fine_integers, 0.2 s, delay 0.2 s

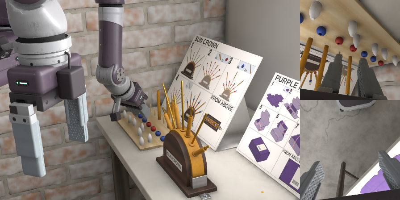R 333 -104 1074, 0 0 -100, 0 100 0, 94. L 140 592 840, 10 64 -76, -98 20 5, 28. Base. Camera 653 -516 1317, -37 86 -34, 92 38 -5
33327,-10405,107407,2,-31399,1,9400,13993,59190,83954,-15956,19884,6383,2819,0,0,0

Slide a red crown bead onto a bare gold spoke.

33358,-10407,107391,2,-31405,1,9400,13522,62384,82015,-16373,19559,5927,2819,3,5,-1
